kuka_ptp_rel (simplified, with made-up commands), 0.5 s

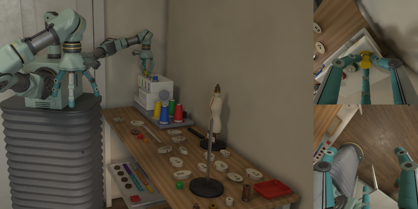R joints 170 74 -129 114 -126 160 -73, 278 -417 398, 0 0 -100, -71 -71 0, 142, tips 0 -82 147, 71 41 147, -71 41 147. L joints 140 79 -127 51 -139 132 33, 334 734 265, 0 0 -100, -38 93 0, 26, tips 0 21 147, 19 -9 146, -19 -10 146. Torso joints 309. Base. Camera 677 -1412 696, -12 95 -29, 99 13 3

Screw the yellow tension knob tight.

R: PTP_REL {A1 0.03, A2 -0.01, A3 0.05, A4 0.07, A5 0.03, A6 0.04, A7 0.06}
L: PTP_REL {A1 -5.03, A2 0.57, A3 7.61, A4 -0.28, A5 -4.09, A6 2.45, A7 46.58}
L: GRIP(30.7)
L: SET_thumb({thumb_x 0.0, thumb_y 2.7, thumb_z 0.3})
L: SET_index({index_x 2.3, index_y -2.1, index_z 0.4})
L: SET_middle({middle_x -1.3, middle_y -1.2, middle_z 0.1})
